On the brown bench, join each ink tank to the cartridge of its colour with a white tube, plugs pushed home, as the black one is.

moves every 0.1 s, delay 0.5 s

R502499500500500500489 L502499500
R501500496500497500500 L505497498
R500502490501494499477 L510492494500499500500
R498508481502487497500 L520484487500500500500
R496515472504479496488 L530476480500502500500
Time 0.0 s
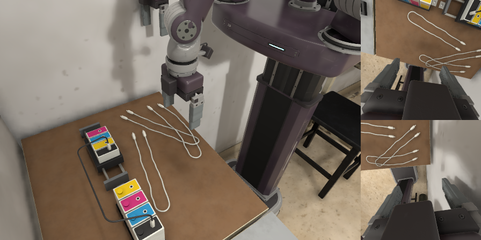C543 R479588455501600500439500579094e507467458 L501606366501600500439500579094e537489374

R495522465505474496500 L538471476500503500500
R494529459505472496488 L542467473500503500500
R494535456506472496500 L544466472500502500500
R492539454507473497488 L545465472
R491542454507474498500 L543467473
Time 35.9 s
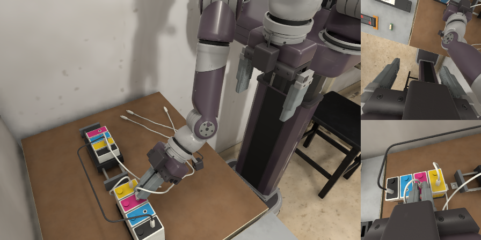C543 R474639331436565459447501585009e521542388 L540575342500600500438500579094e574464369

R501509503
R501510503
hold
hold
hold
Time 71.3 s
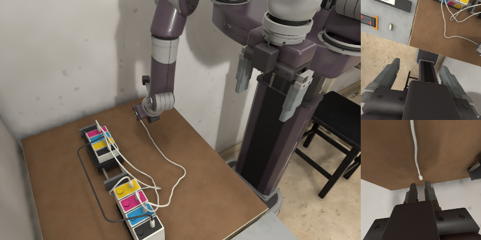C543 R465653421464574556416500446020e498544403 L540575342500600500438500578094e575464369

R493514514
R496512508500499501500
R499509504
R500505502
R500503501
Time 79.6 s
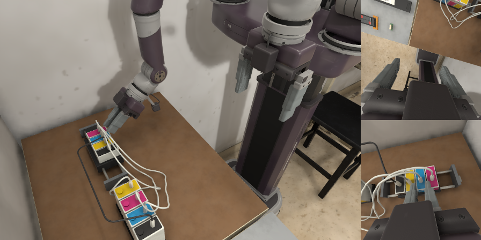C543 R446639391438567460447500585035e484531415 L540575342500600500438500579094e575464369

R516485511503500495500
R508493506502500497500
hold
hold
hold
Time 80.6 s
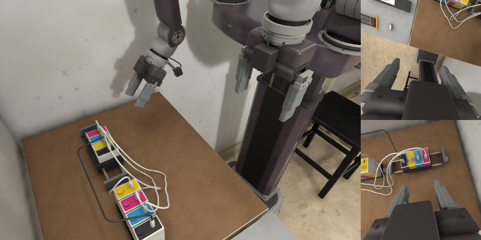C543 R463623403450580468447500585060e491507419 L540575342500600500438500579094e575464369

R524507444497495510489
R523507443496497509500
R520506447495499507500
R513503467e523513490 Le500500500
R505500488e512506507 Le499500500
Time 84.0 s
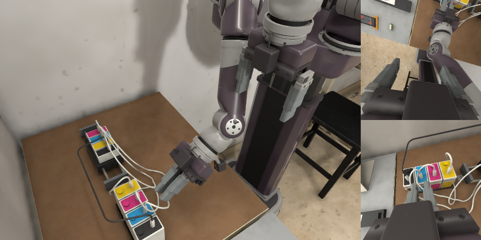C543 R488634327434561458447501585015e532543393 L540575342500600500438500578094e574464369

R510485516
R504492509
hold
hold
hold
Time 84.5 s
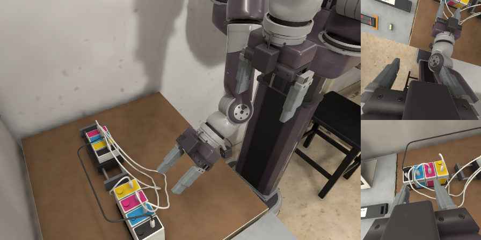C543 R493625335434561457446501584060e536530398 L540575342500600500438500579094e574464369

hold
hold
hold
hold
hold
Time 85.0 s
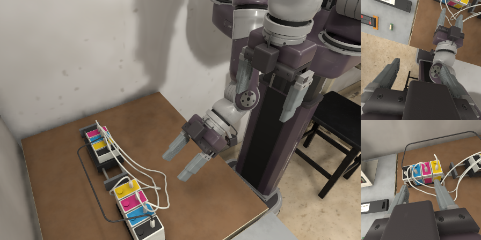C543 R495623338434562457447501585060e536528399 L540575342500600500438500579094e574464369

hold
hold
hold
hold
hold
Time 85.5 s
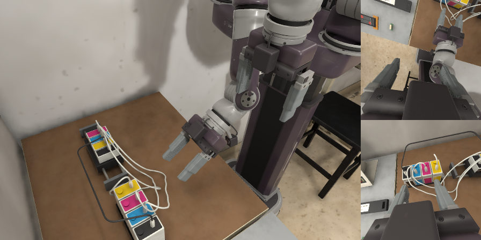C543 R495623338434562458447501585060e536528399 L540575342500600500438500579094e574464369

hold
hold
hold
hold
hold
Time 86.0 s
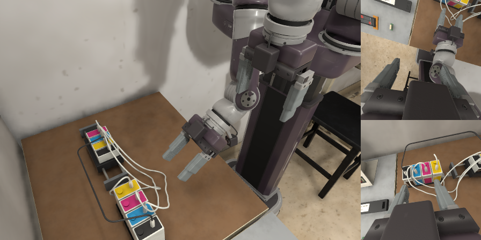C543 R495623338434562458447501585060e536528399 L540575342500600500438500579094e574464369

hold
hold
hold
hold
hold
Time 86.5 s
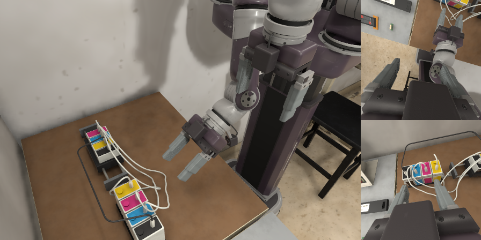C543 R495623338434562458447501585060e536528399 L540575342500600500438500579094e574464369

done
